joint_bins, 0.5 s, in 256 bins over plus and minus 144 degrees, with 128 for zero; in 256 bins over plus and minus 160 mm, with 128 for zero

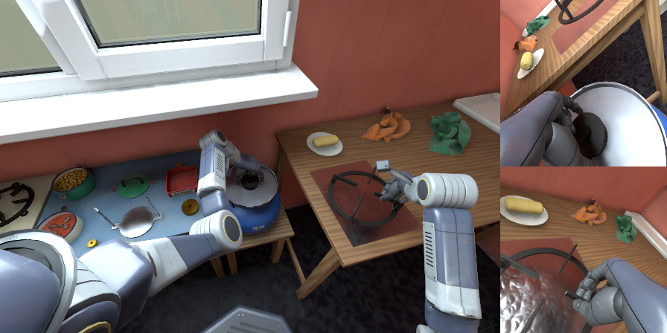R joints 49 32 -46 103 13 -87 30, 530 -302 113, 6 10 -99, 92 -40 2, 0, tips 18 40 124, 21 54 122, 8 55 119, -12 60 122, -23 45 102. L joints -17 48 47 52 4 -87 -88, 592 125 -11, 0 0 -100, -38 93 0, 57, tips 15 2 124, 15 -96 126, 6 -44 74, -10 -40 66, -21 -39 60. Torso joints 519. Base. Head 13 49. Camera 111 16 637, 64 14 -75, 22 -98 0

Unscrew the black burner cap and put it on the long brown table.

128 128 128 128 128 128 128 0 128 128 128 128 128 128 128 128 128 128 128 128 128 128 128 129 129 128 127 128 128 128 125 128 122 128 128 133 128 128 128 128 128 128 128 128 128 128 128 128 128 128 128 128
